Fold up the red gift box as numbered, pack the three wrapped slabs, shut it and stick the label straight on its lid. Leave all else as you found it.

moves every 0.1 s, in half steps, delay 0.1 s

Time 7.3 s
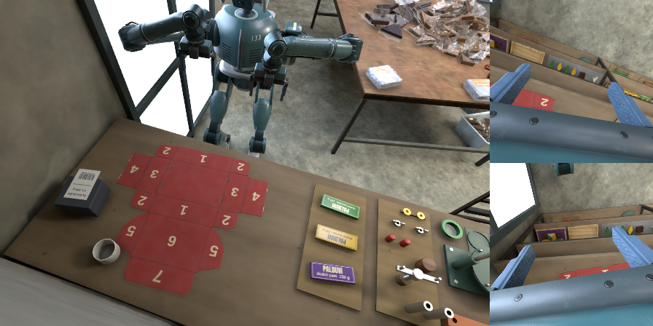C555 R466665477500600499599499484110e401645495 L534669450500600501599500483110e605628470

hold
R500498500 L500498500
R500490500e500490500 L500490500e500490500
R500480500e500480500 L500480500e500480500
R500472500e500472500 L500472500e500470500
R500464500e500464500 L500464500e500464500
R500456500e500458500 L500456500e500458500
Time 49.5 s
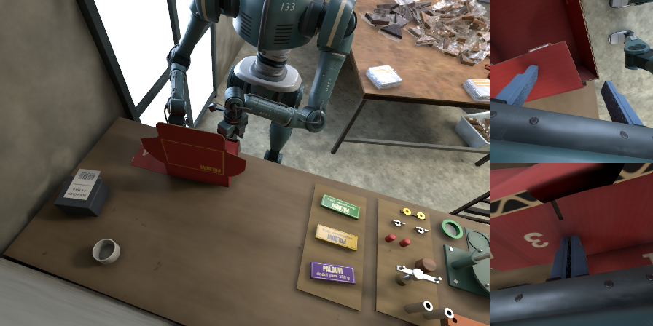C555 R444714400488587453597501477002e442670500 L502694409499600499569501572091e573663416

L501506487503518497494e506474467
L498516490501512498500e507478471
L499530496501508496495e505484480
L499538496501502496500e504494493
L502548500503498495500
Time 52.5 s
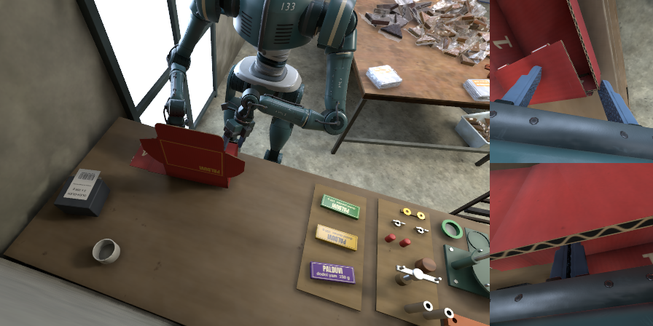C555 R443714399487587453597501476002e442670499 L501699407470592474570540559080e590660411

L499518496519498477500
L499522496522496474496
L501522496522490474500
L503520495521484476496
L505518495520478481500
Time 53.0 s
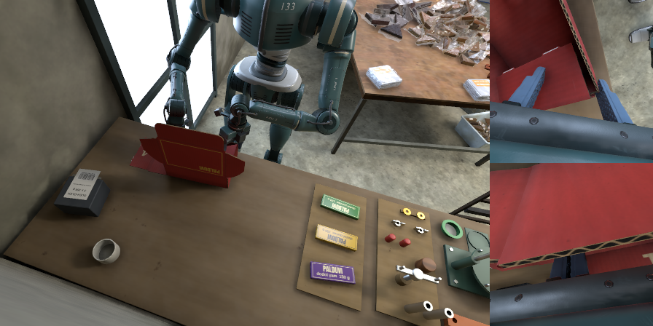C555 R443714399487587453597501476002e442670499 L501703406490599490575514565071e581659409

L505514495515478486500e479496499
L503510497508486492500
hold
L501504498
L501504498500498500497
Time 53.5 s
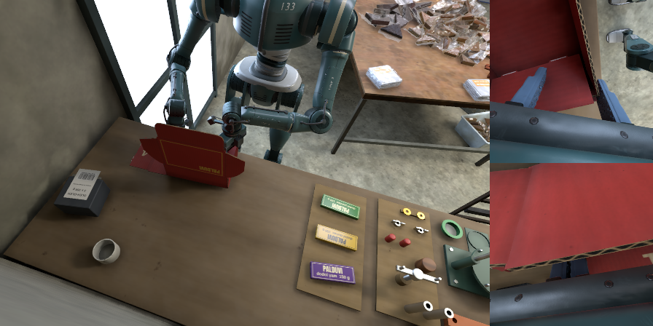C555 R443714399487587453597501476002e442670499 L502705406501600501566499575068e576658409

hold
L500502498501500498500
L499502496
hold
hold
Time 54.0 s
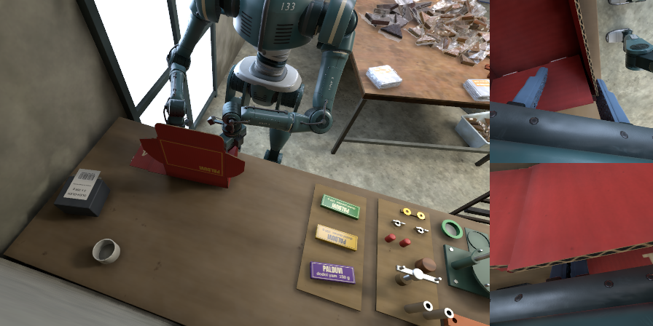C555 R443714399487587453597501476002e442670499 L502705406502600501566498575065e576658409

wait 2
L504504491500520500503
L509506485498540499497
L505508480492546494500
L498508476484546487483
L490512469476556486500
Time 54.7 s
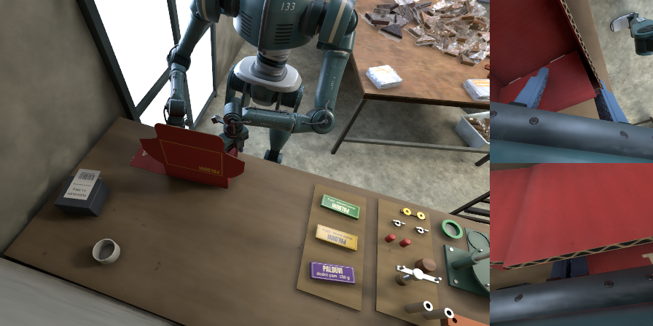C555 R443714399487587453597501476002e442670499 L503706404503600497582499557063e577656407

L485514467470568487490
L484520461463574491490e496472476
L486524460462574495482
L489524464465560499500
L492526469471540501490
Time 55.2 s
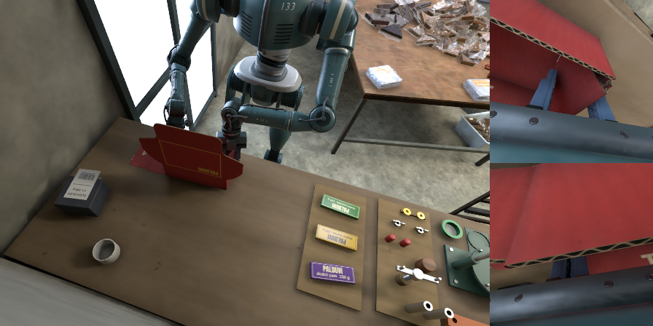C555 R443714399486587452597502475002e442670499 L502709396500594465600499498036e575650401

L502524477484518500486
L513518486494504500490
L510514489498500499490
L506510492499498496480
hold
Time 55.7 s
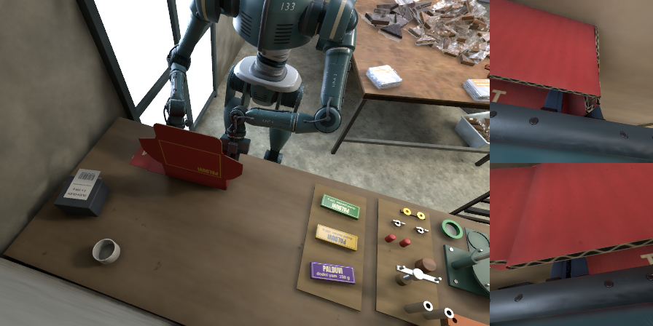C555 R443714399486587452597502475002e442670500 L502712392489588453598500478017e580650400

hold
hold
hold
hold
hold
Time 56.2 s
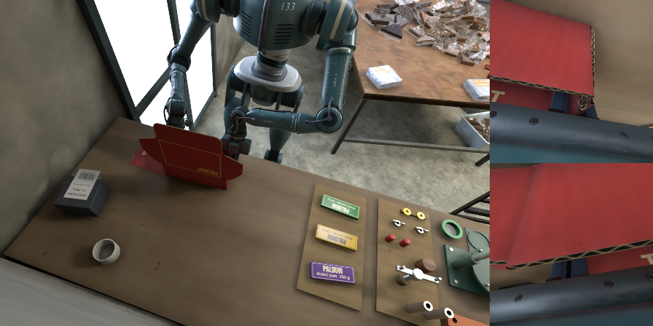C555 R443714399486587452597502475002e442670500 L502712392489588454597501478009e581649400

hold
hold
L504510493497498486506
L506512492494502477500
L508516492494500477500
